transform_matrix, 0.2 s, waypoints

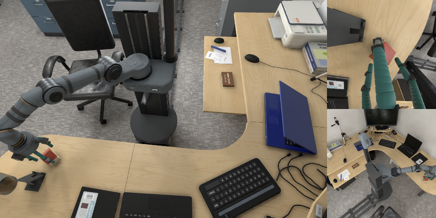R 578 -412 817, 0 0 -100, -48 -88 0, 94. Base. Camera 788 298 1738, -52 -13 -85, -15 99 -6
matrix: 0.878 -0.479 -0.003 0.578 -0.479 -0.878 0.003 -0.412 -0.004 -0.001 -1.000 0.817; gripper: 0.094
base: 0.000 0.000 0.000

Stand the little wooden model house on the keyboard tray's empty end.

matrix: 0.878 -0.479 0.002 0.578 -0.479 -0.878 0.002 -0.413 0.001 -0.003 -1.000 0.795
